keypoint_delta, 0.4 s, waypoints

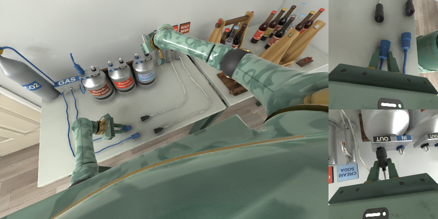R -102 431 606, -52 63 58, -74 0 -67, 23. L -234 677 224, 65 73 20, 29 0 -96, 22. Base. Camera 692, 0 89 46, 100 0 0

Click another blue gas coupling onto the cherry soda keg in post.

R499504501495503492509503505 L499501502495500521508501478 B500500500
